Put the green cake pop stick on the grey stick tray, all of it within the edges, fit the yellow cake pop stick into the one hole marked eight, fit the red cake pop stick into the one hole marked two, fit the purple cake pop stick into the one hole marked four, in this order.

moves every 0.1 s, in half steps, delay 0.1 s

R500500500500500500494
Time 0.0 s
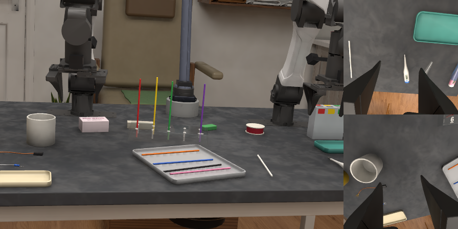C513 R450575572501600502600499509075 L597576586499600501600501510075

R507494508
R520484520497500499484
R539468535494498500500
R557450549489496500484
R572434554485494499500
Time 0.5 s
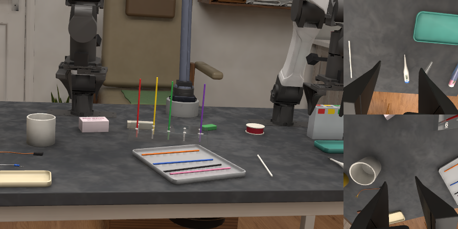C513 R454573576501600501599499510044 L597576586499600501600501509075

R580426560482494498492
R586430564480494497500
R591442571480494497492
R595456576480494497500
R598466579480494497500
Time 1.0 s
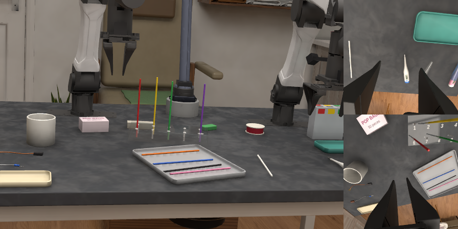C513 R473559588504599487599498515023 L597576586499600501600501509075

R602478577480494497500
R608486572482494498500
R604494566485494499500
R591496560487494499500
R571496548489496500500
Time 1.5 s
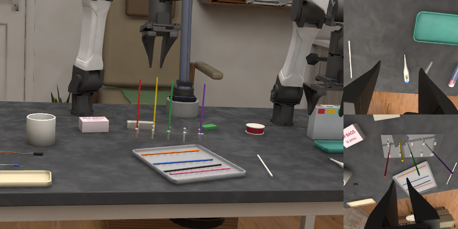C513 R496556603506597475598499520023 L597576586499600501600501509075

R554496535491498499500
R537496518493498498500
hold
R511500500
hold
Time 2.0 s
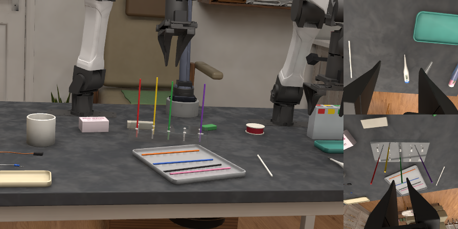C513 R504555610507596471597499523023 L597576586499600501600501509075

hold
R503508484494502500500
R496516467489502498500
R496526450483502496500
R496532439479502495500
R500532444479502495500
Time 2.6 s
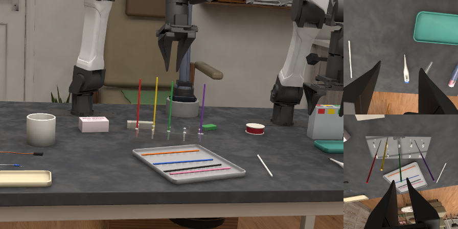C513 R504559604508594466598499522023 L597576586499600501600501509075

R500536461
R499536479490500497500
R496532489
R495520493
hold
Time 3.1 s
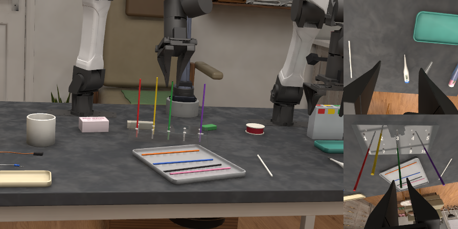C513 R505567598510591459598499522023 L597576586499600501600501509075

hold
hold
R494498496498500501477
hold
hold
hold
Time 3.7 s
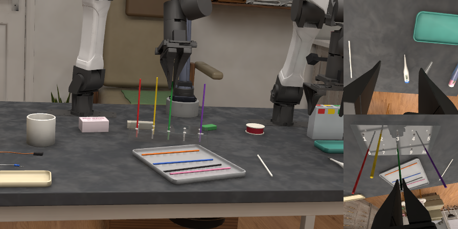C513 R505568598510591459598499522003 L597576586499600501600501509075

hold
hold
R494484496498500501509
R494468496499502503500
R494444496
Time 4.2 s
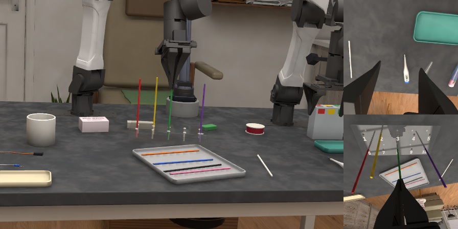C513 R505568598510591459598499522003 L597576586499600501600501509075

R495434493501504502500
R497450482509518495500
R499474468519534489500
R500494461524544485500
R502502461524546485500
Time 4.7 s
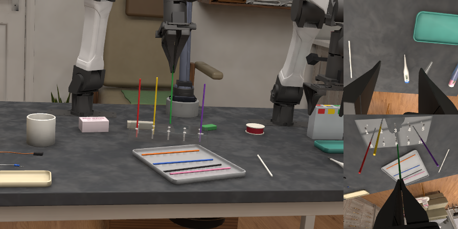C513 R504557596510592462599495513003 L597576586499600501600501509075

R502506461522544483500
R503510458520544484500
R503514458520544484500
R503518458520544486500
R502520459522544485500
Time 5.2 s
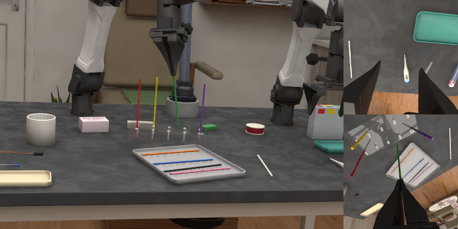C513 R505558587510596473596484479003 L597576586499600501600501509075

R501522457522544485500
R503522456522542485500
R505522456522542483500
R506524453522544483500
R504524454520544484500
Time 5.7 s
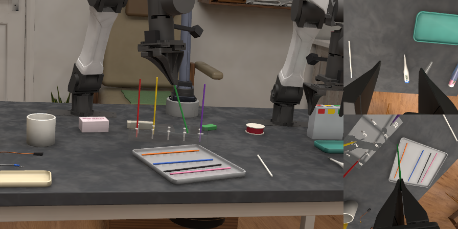C513 R505563578514598483583479448003 L597576586499600501600501509075

R505524451519544482500
R506522448519544482500
R506520448519542482500
R505516451517538483500
R503514463514532486500
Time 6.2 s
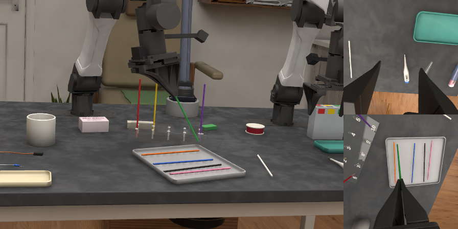C513 R506567569522597491560480422003 L597576586499600501600501509075

R502512471511524489500
R504508482
R503506486503508497500
hold
R504502492
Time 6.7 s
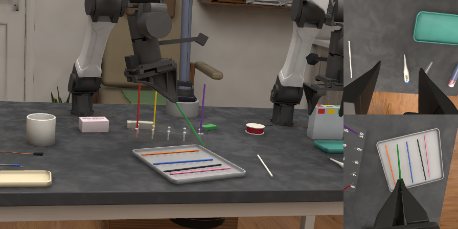C513 R506569564526596495546483413003 L597576586499600501600501509075

R502504495
R502518499502498499500
R499534503502494499500
R489552500504494500500
R480564493
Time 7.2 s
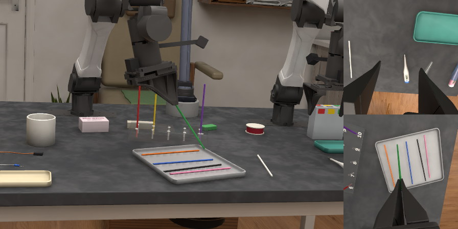C513 R506572564527596495547482413003 L597576586499600501600501509075

R471562481
R464566473
R464574473
R467582474
R473588480505500502509
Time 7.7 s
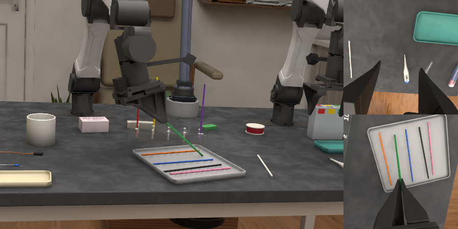C513 R500582559528596495547482414004 L597576586499600501600501509075

R479592484
R486584490
R493572494
R499556496503498501500
R499548498
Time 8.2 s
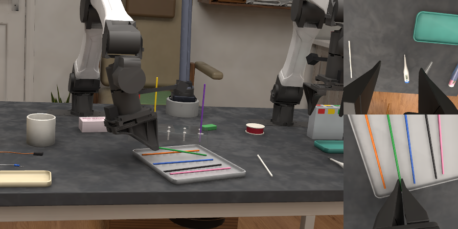C513 R497597556527596496547483414004 L597576586499600501600501509075

R497536499
R497526503503500501510
R498520505503498501509
hold
hold
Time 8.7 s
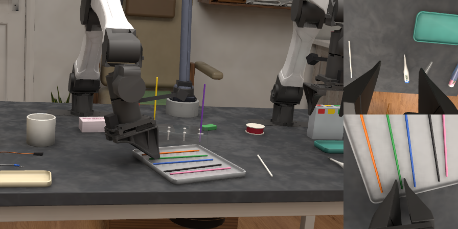C513 R497600555527596495548482414013 L597576586499600501600501509075

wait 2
R501484502500500500500
R503454501497498499500
R503424507496490500500
R503402514490480502500
R503400525484470504500
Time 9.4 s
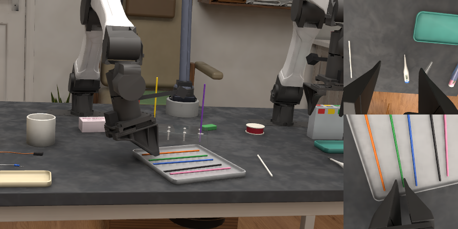C513 R497597557527596498550484415013 L597576586499600501600501509075

R502412533482462504500
R501426542483456506500
R500436545485454506500
R498440546486454507500
R497438544485454506503
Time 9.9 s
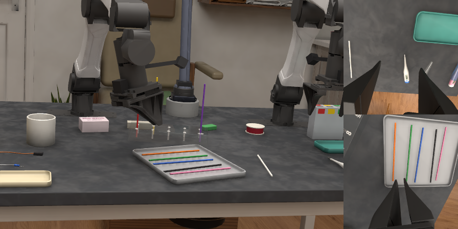C513 R498582564524597496571480432013 L597576586499600501600501509075

R497436542485454506500
R497434544483454506500
R495434544483454506500
R495438543485454506500
R495444543485454506500
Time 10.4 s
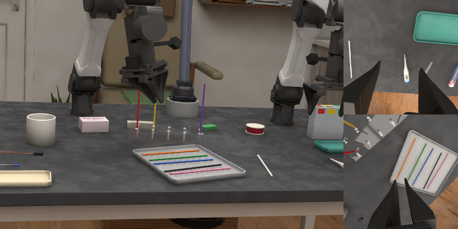C513 R497571574521598496590480461016 L597576586499600501600501509075

R495450544485454506500
R495460549487454505500
R494468552489454506500
R493476554490454508500
R492482552490454508500
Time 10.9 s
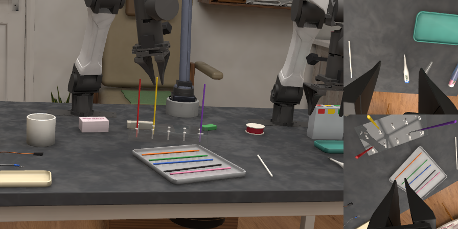C513 R496563583518598495598481495016 L597576586499600501600501509075

R496486546488454507500
R499488543485454506500
R499492543484454504500
R497494544484454504500
R497496544487454505500
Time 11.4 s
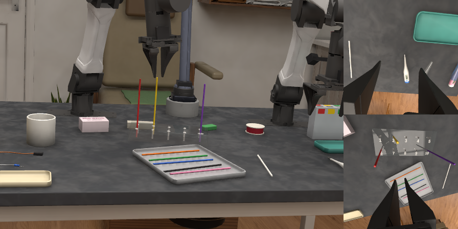C513 R496560593516598492595487529016 L597576586499600501600501509075

R497498544487454505500
R497500544487454505500
R497500542485456506500
R498498539487456505500
R497498537487460505500
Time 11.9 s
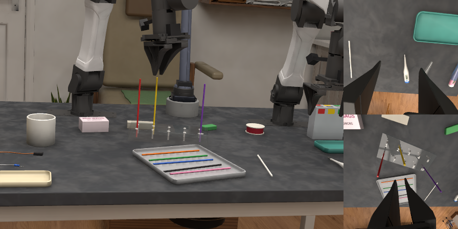C513 R496561602515598489581494559016 L597576586499600501600501510075

R497498531489466504500
R496498523493476503500
R496498512494484500500
R498498505496492500500
hold
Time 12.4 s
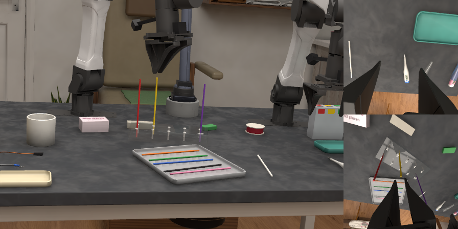C513 R495561608515598487566500575016 L597576586499600501600501509075

R498498501
R498500501
R498512501
R500526500497496499500
R499538498
R499540498
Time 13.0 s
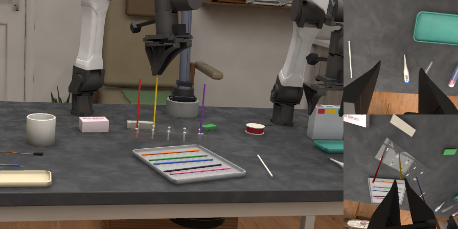C513 R495563609516598487565500576016 L597576586499600501600501509075

R500534500
R501524502
hold
R498504501
hold
